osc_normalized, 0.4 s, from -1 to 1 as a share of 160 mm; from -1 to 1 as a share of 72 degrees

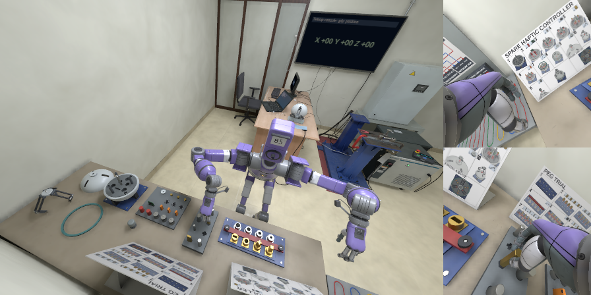R 533 -270 106, 0 0 -100, 100 -1 0, 13, tips 16 33 124, 24 60 124, 6 62 126, -10 40 62. L 530 354 243, 0 0 -100, -100 0 0, 50, tips 15 -14 124, 24 -80 125, 6 -79 125, -10 -40 66. Base. Camera 961 -102 1000, -75 -21 -63, -31 95 6

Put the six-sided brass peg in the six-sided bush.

[0.008, 0.063, 0.307, 0.000, 0.000, 0.000, 1.00, 0.000, 0.011, -0.007, -0.001, -0.008, 0.000, 0.001, -0.006, -0.003, 0.000, 0.003, -0.025, 0.000, 0.000, 0.000, 0.000, 0.000, 0.000, -0.05, 0.000, 0.000, 0.000, 0.000, 0.000, 0.000, 0.000, 0.000, 0.000, 0.000, 0.000, 0.000, 0.000, 0.000, 0.000]
